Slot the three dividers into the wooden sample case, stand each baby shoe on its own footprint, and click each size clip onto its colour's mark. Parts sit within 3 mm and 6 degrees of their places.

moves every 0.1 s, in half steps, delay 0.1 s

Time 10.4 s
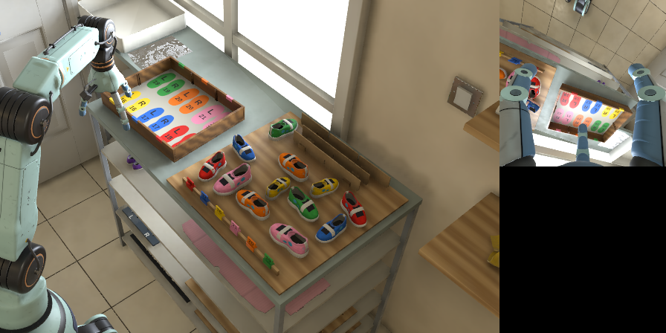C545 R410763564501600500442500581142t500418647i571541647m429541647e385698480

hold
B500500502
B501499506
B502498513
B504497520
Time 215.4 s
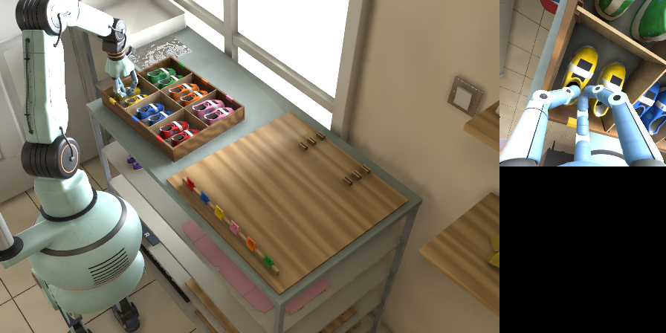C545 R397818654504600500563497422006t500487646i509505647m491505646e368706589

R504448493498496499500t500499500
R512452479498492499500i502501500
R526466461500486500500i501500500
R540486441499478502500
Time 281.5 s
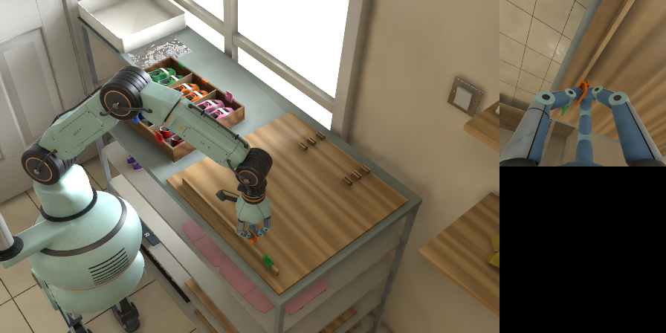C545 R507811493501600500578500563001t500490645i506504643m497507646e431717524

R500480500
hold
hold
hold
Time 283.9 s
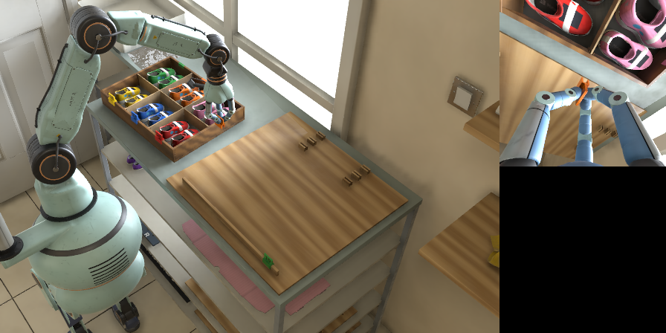C545 R482802603506600498576497564001t500490645i506504643m497507646e405706573

R473500620
R473500620501498498500
R472502622
R472500622
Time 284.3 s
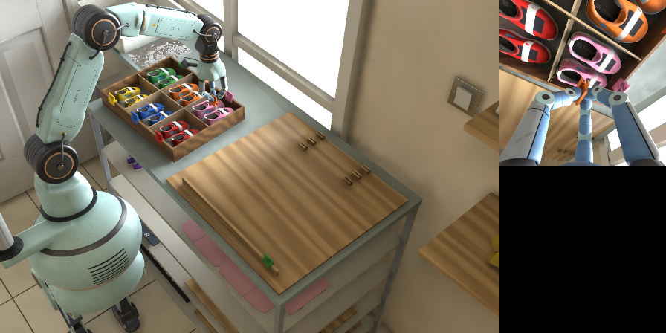C545 R476802630507600498576496565001t500490645i506504643m497507646e403711584

R472500622503498499500
R473502620502498496500
R477506607
R480508586
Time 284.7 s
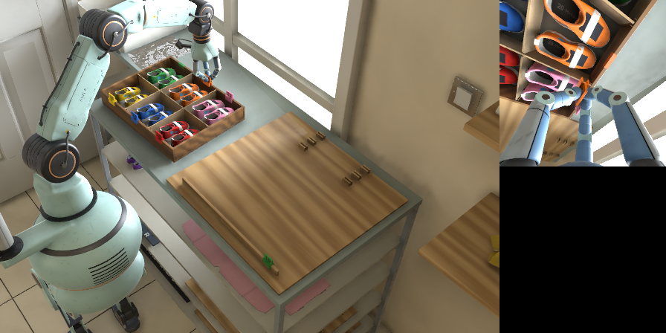C545 R470802657509600498575495566001t500490645i506504643m497507646e404721596

R486512560
R492516539
R496514522
R497508512
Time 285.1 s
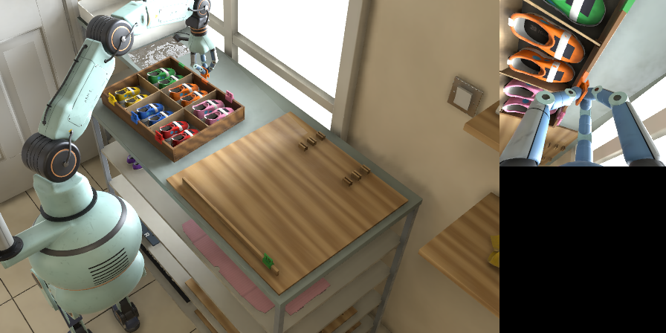C545 R467805669509600498575495566001t500490645i506504643m497507646e406730604

hold
hold
R501500498501500498500
hold
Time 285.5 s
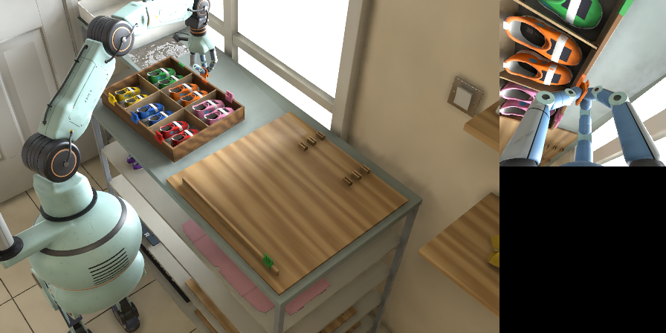C545 R467806670509600499575494566001t500490645i506504643m497507646e406731605

hold
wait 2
R502506501
R502514501
R502516501
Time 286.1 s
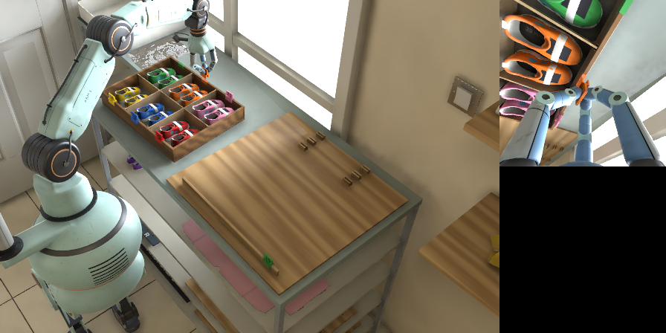C545 R467806670510600499575493566001t500490645i506504643m497507646e406731605

R500514500
R500514500
R500516500
R500512500t500523486m525476472
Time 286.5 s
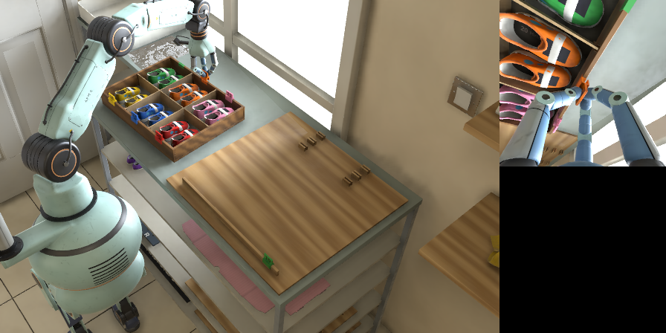C545 R467810670510600499575494566001t500490645i506504643m497507646e406732605

R500508500
hold
hold
hold
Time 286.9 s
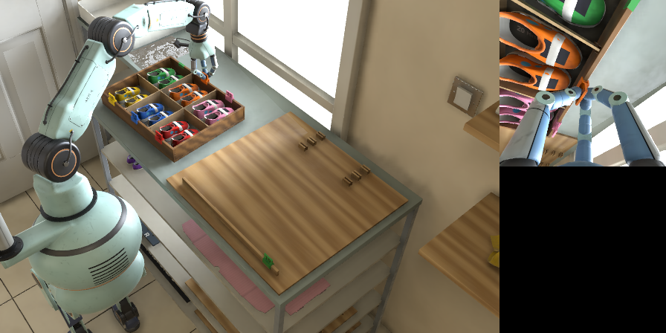C545 R467812670510600499575494566001t500490645i506504643m497507646e406732606

R499506502502500501500
R499514502
R500522500
R498524499
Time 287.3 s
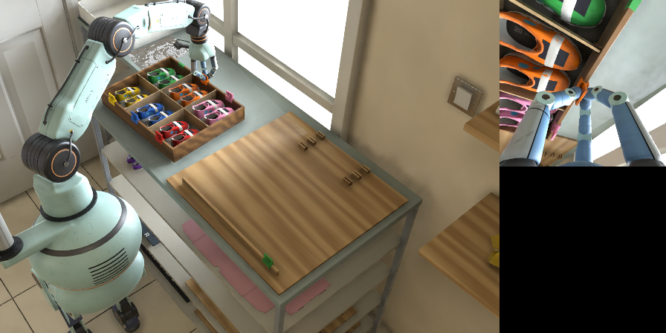C545 R467813670509600500575493566001t500490645i506503643m497507646e407732606

R500528500
R499532502t500524485m526479474
hold
R501530503
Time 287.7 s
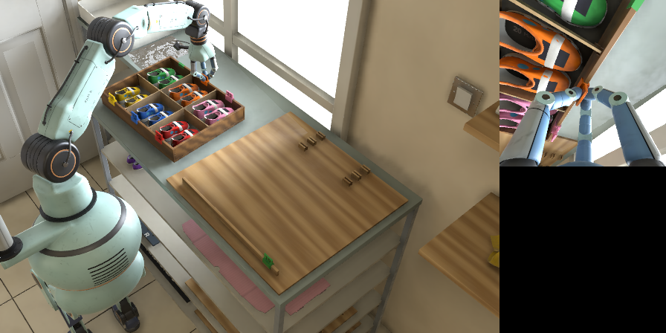C545 R467814670510600500575493566001t500491645i506504643m498508646e406732606

R501520503
R501510503
R501504503
R501500503t500523485
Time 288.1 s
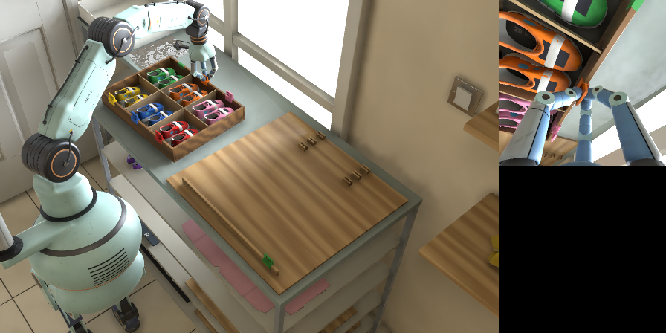C545 R467814670509600499575493566001t500490645i506504643m498508646e407732606

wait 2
R499500502t500519489i482489486m520482481
R499498502t500513493i488493492m514486487
R499496502t500510495i492495495m510488491
R499492502t500507497i495497498m507490494
R499490502t500506498i497498499m505492496
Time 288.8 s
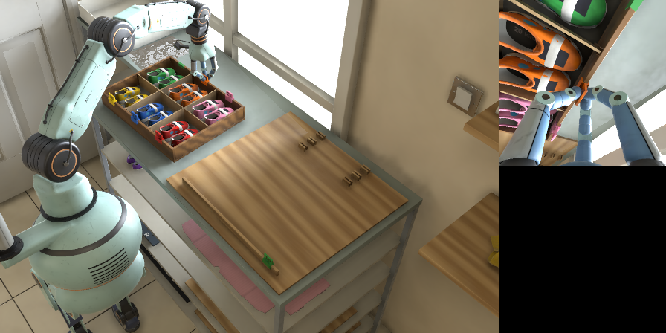C545 R467813670509600499575493566002t500489646i507504643m497507646e406732606

R500490500t500505497i499499499m503493496
Rt500505497i499500499m503496497
Rt500505498i500500499m502497498
Rt500504498i500501500
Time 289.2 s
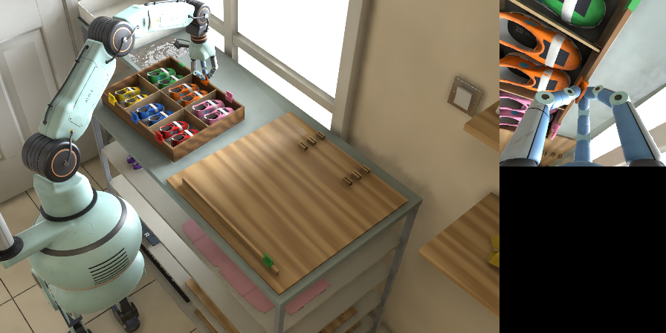C545 R467812670509600499575493566003t500488646i508505644m495505646e406732606

Rm501497499
Rt500504498
Rt500503499i500500501
Rm501498499
Rt500501499i501501501m498499500
Rt500498499i503502501m494502500
Rt500496500i505503501m491503501
Rt500496500m491503501
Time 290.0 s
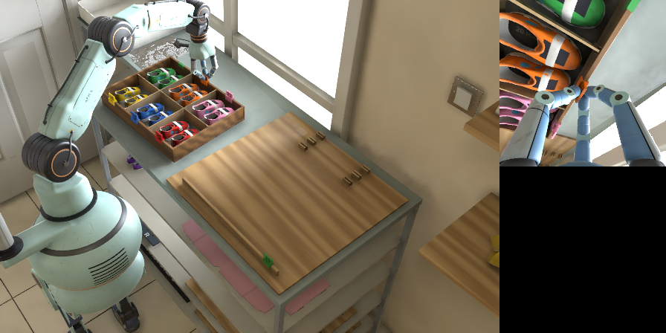C545 R467812670509600500575493566006t500487647i510506646m494505646e406732605

R500500500
R500498500t500499500
R500492500m499501500
R500482500
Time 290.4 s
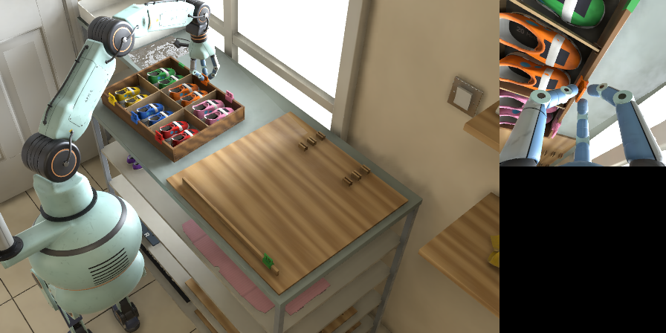C545 R467812670509600499575493566018t500483647i514509647m485508647e406732605

R500468500
R501458498
R505458485
R510466465
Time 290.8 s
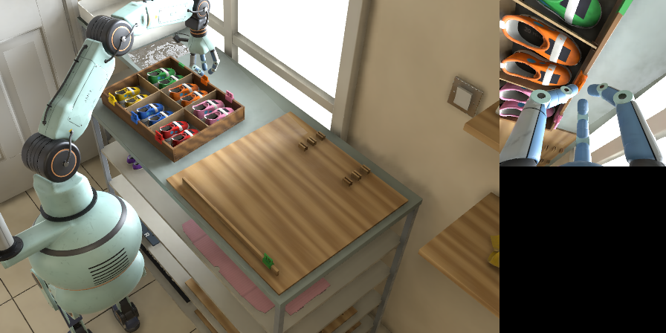C545 R467805670509600500575493566018t500483647i515509647m485509647e406730604

R516480439
R524492414501500503500
R530498392
R534500379499500502500
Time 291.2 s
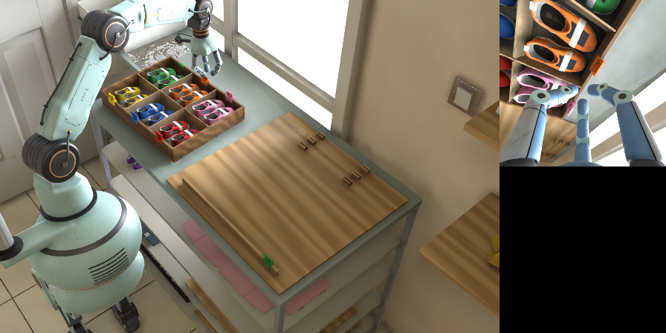C545 R471800657509600500575493566018t500483647i515509647m485509647e405722597

R536500375
R536498375499502502500
R537498373
R537500373
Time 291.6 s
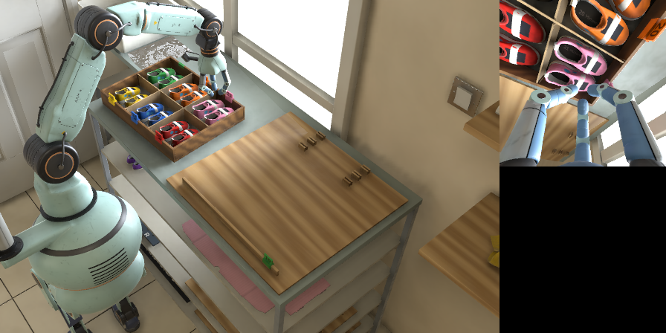C545 R478800630507600501575494566018t500483647i515509647m485509647e404712584

R535500377499500502500
R535500377498502504500
R536500375
R537500373
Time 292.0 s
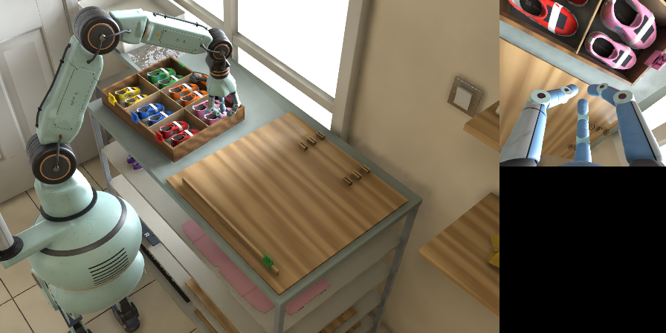C545 R486800603506600501576495565018t500483647i515509647m485509647e407707573

R536500375
R537500373499500502500
R536500375
R537500373497502501500
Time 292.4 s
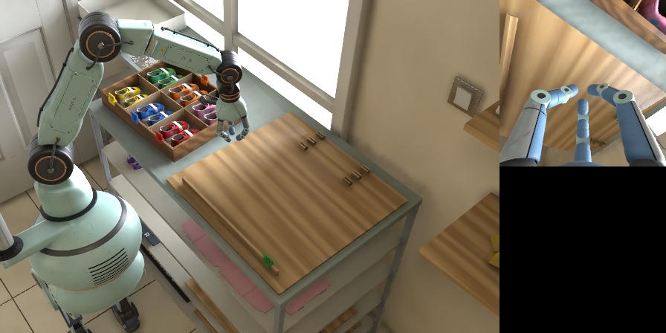C545 R494800575505600501576496565018t500483647i515509647m485509647e411705563

R536500375497502501500
R538500376
R539500374499500502500
R536500375
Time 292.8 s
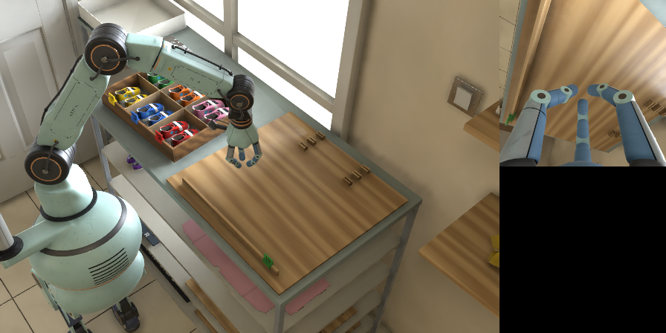C545 R501800547504600500577497564018t500483647i515509647m485509647e418707551

R536500375497502501500
R536500375497502501500
R537502378
R538506376500500500500
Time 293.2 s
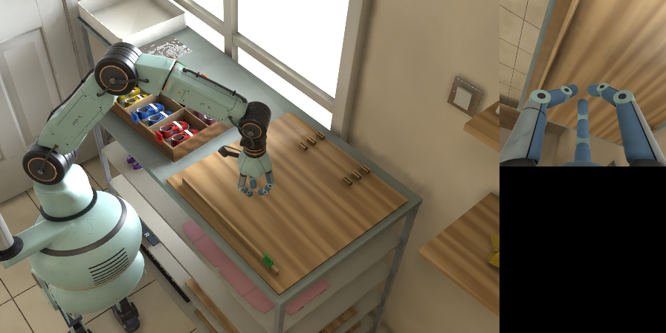C545 R509800519502600500577498564018t500483647i515509647m485509647e427712537

R536516375499502502500
R535528377
R532534393
R528532411
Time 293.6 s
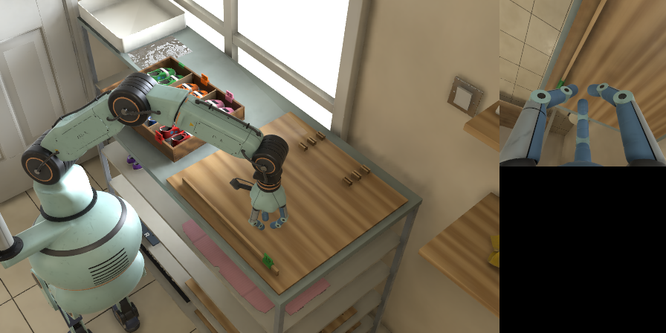C545 R517803492500600500578499563018t500483647i515509647m485509647e437724521

R519526438
R513520460
R507512477
R503506490500500500500
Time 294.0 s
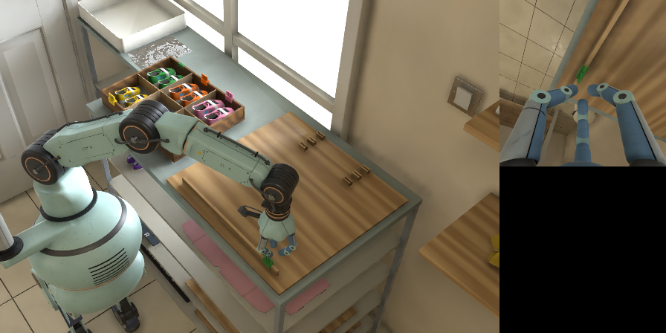C545 R521809477500600500578500563018t500483647i515509647m485509647e442734512

hold
hold
R502500501
hold
hold
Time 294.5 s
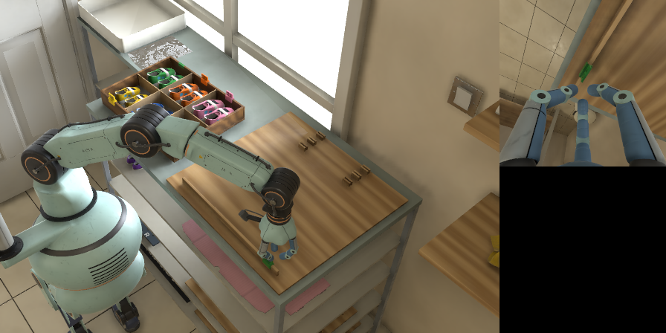C545 R521810475500600500578500563018t500483647i515509647m485509647e443736511

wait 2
R491508509
R483516516
R482520518
R486520515499500502500
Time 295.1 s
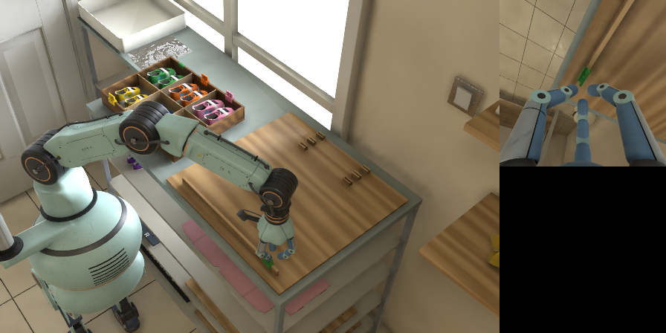C545 R520812477500600500578500563018t500483647i515509647m485509647e442733512

R493528510
R499534502
R500530500
R500520500
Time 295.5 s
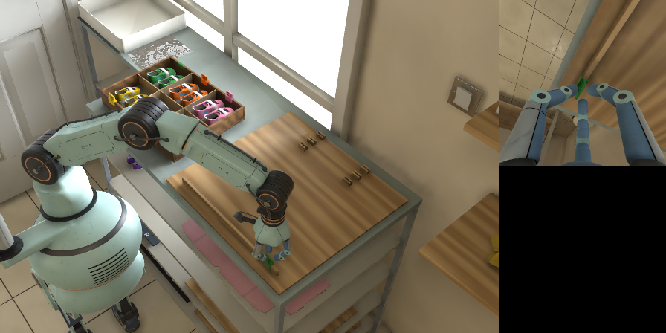C545 R518818479500600500578500563018t500483647i515509647m485509647e442733513

hold
hold
hold
hold
Rt500505500i496497500m505497500
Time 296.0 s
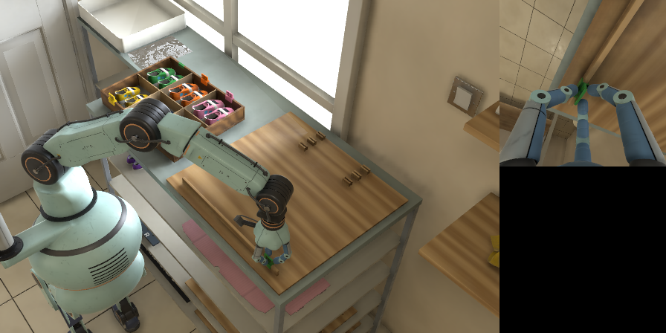C545 R518821479500600500578500563018t500483647i515509647m485509647e442734513

hold
Rt500505500i496497500
Rt500506500m505497500
Rt500501499i500500499m506496499
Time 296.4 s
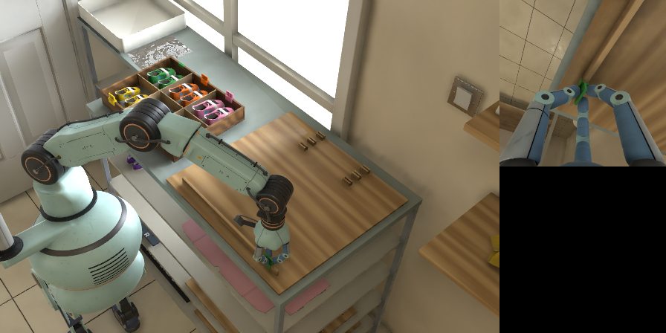C545 R518820479500600500578500563011t500487647i512507647m489507647e442733513

hold
R500502500m507495498
Rt500513494i487492493m513491491
Rt500523488i476486484m524485481
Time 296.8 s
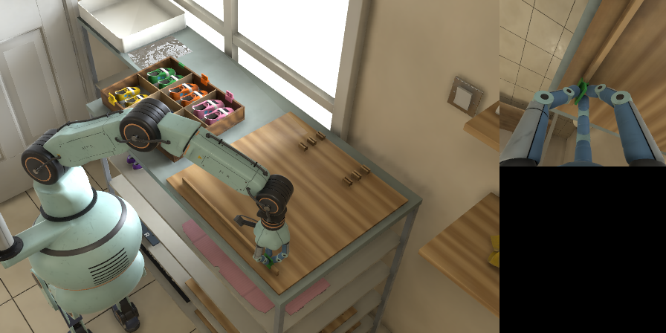C545 R518820479500600500578500563009t500486647i512507646m493506648e442733513

Rt500529482i469481475m530480471
Rt500527483i473483477
R500496500
R500490500m527479473
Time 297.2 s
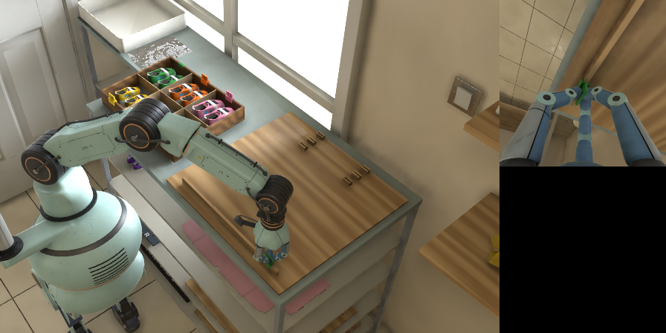C545 R518820479500600500578500563001t500490646i505504644m496508646e442733513

R500480500
R500472500
R500458500
R500448500
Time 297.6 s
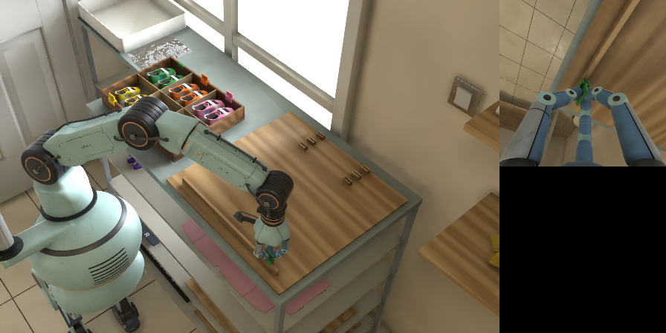C545 R518816479500600500578500563001t500491646i505505644m496508646e441732514

R500450500
R500462500
R500480500
R500494500
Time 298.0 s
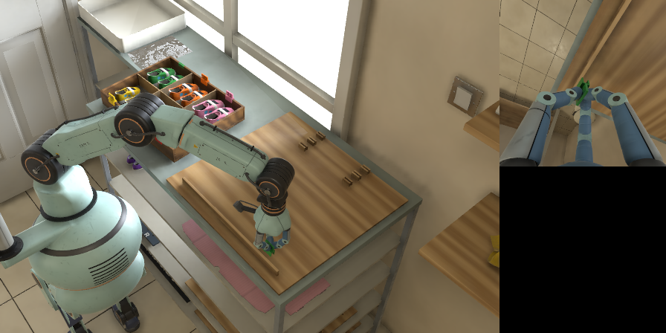C545 R518806479500600500578500563001t500491646i505505644m496508646e440730514

hold
hold
R495488515
R490476535
R479482561
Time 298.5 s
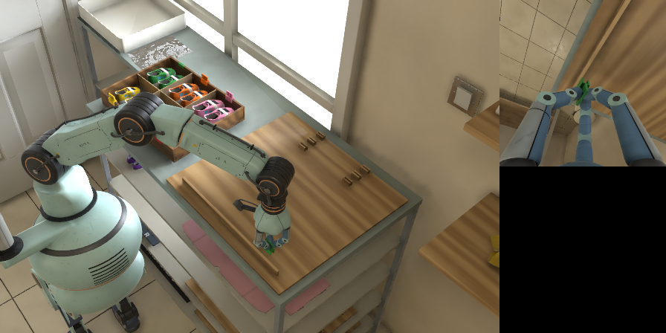C545 R517805480500600500578500563001t500491646i505505644m496508646e439729515

R470494584501500498500
R464498602
R457498615
R457500621501498498500
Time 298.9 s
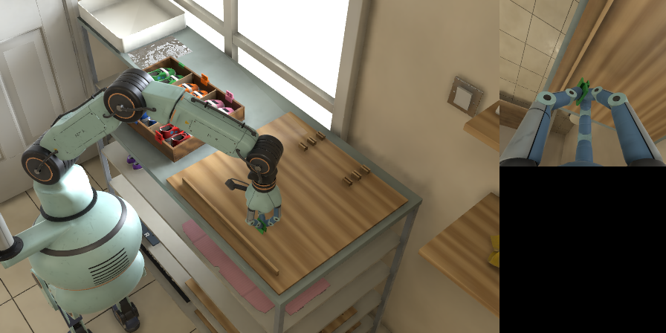C545 R512802497501600500578499563001t500491646i505505644m496508646e432718526

R457500621
R457498619
R457498621500500500500
R457500621
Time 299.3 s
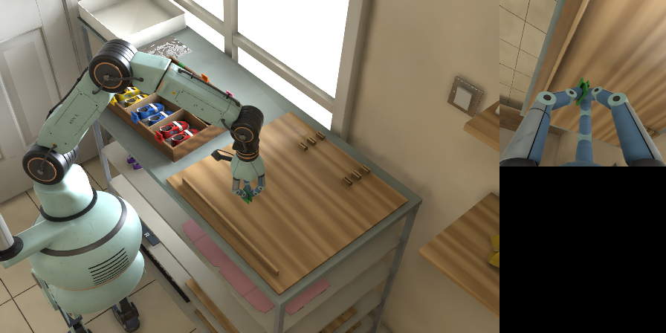C545 R502802524502600500577498564001t500491646i505505644m496508646e422708541

R457500621503498499500
R457500619503498499500
R458500618
R459500620
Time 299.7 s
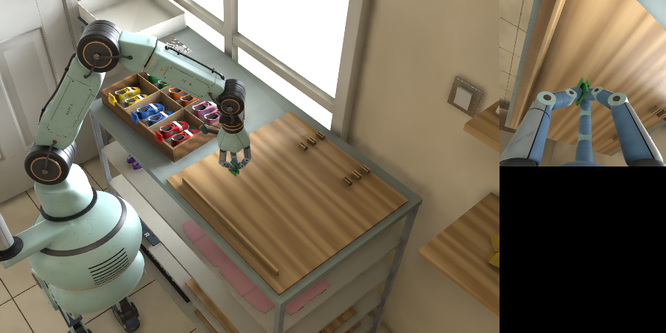C545 R493802551504600500577497564001t500491646i505505644m496508646e412704554

R458498622503498499500
R458498622
R457500621501498498500
R457500621
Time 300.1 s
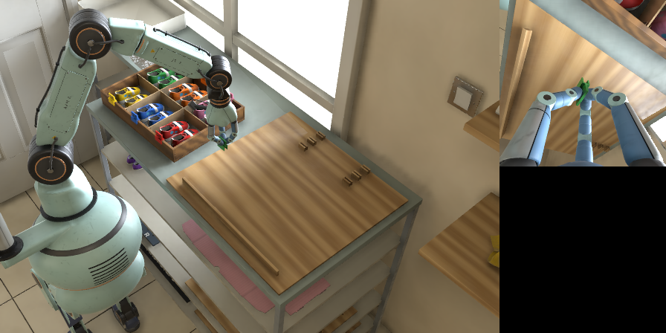C545 R484802578505600500576496565001t500491646i505505644m496508646e404702564

R457500621
R459500620503500499500
R459500620
R458500622501498498500
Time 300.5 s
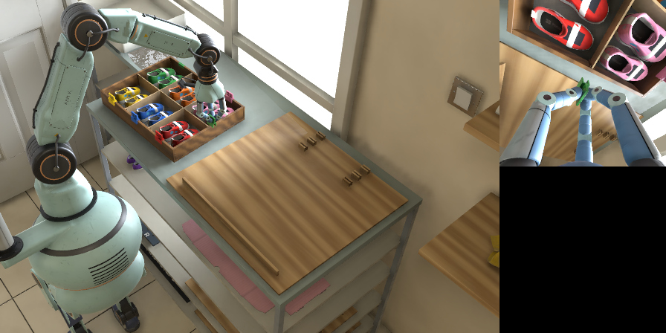C545 R476802601506600500576496565001t500491646i505505644m496508646e399703573

R459500620
R459500620
R458500622503498499500
R458502622
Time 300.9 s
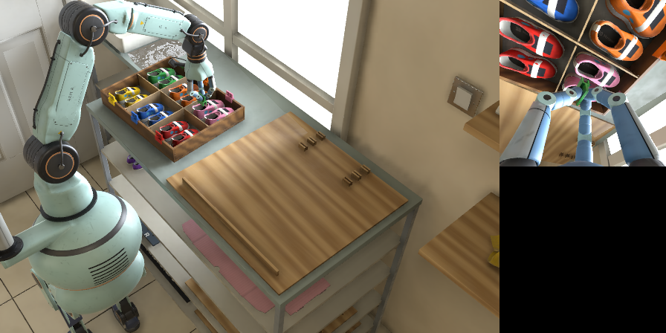C545 R466802631507600500575495566001t500491646i505505644m496508646e396708584

R459502620
R459500620503498499500
R459500620
R458500622501500498500
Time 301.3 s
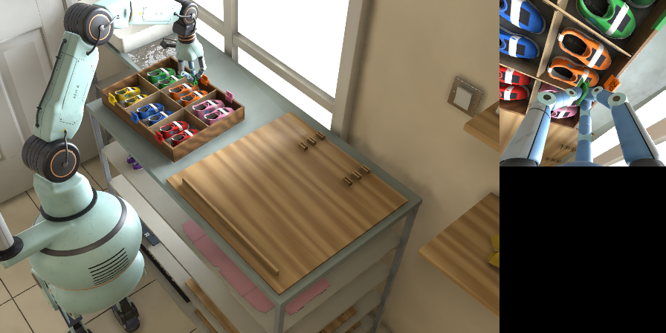C545 R457802658508600501574494567001t500491646i505505644m496508646e396716595

R459502620501500498500
R464506605503498499500
R470510585503498499500
R480514559
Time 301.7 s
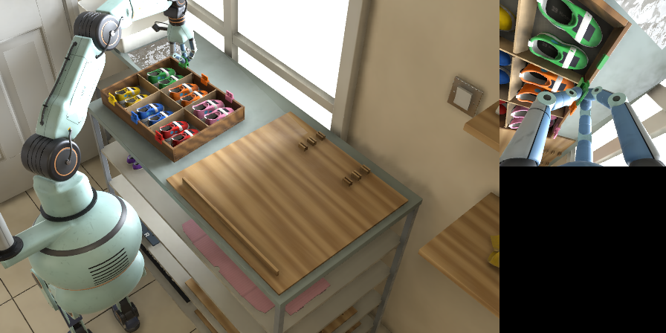C545 R448803683509600501574493567001t500491646i505505644m496508646e397731609

R488516539
R496512522
R497506512
hold
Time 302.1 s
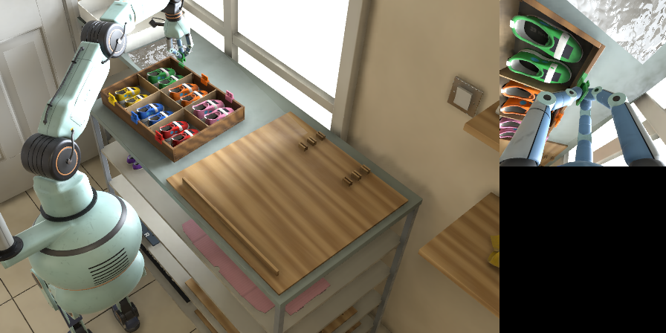C545 R445805693509600501574492567001t500491646i505505644m496508646e398741616

R500502500
hold
hold
hold
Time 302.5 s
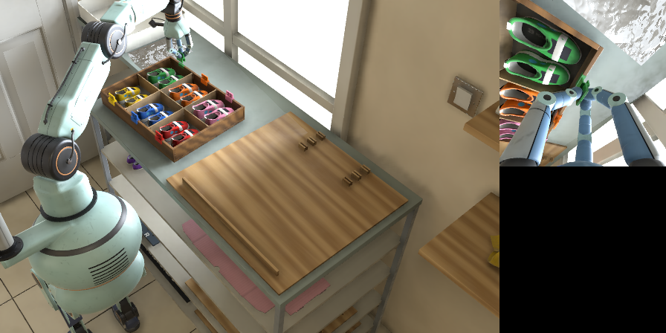C545 R445806694509600502574492567001t500491646i505505644m496508646e398741616

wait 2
R500506500501500498500
R500514500
R500514500
R500514500
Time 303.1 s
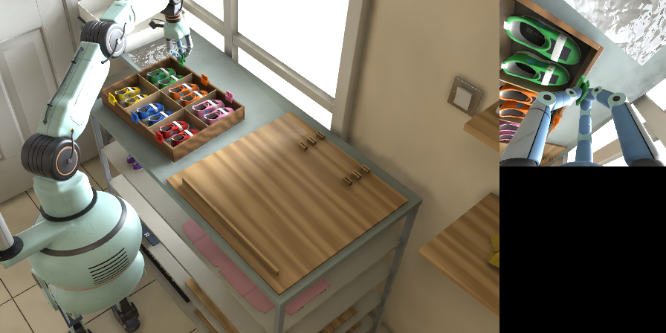C545 R445807694510599502574491567001t500491646i505505644m496508646e398741616

R500514500
R500516500
R502514501
R500508500
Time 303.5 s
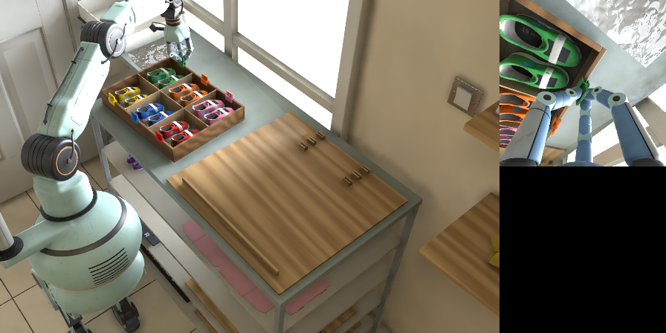C545 R445810694510599502574491567001t500491646i505505644m496508646e398741616

R500502500
hold
hold
R500506500
R500514500502500501500
